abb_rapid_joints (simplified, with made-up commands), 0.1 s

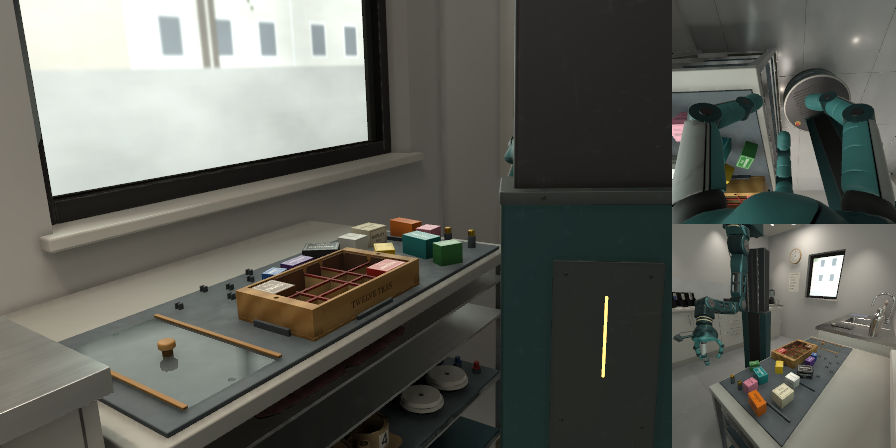R joints -5 4 97 20 -66 148, 460 70 108, 0 0 -100, -82 -57 0, 58, tips 0 -37 152, 32 18 153, -32 19 153. Torso joints 827. Base. Camera -864 103 381, 93 29 -22, 28 -96 -6
MoveAbsJ [-5.4,3.8,97.0,20.2,-65.8,148.1], v10, fine, tool0;
g_MoveTo 57.7;
Set_thumb [0.0,-37.1,152.0];
Set_index [32.0,18.5,152.5];
Set_middle [-32.4,18.7,152.8];
Set_torso [827.1];
Set_base [0.0,0.0,0.0];

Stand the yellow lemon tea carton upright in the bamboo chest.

MoveAbsJ [-5.5,3.7,97.3,20.1,-65.8,148.2], v300, fine, tool0;
Set_thumb [0.0,-37.4,152.1];
Set_index [31.5,18.8,152.0];
Set_middle [-32.5,18.2,152.8];
Set_base [0.1,0.0,7.0];
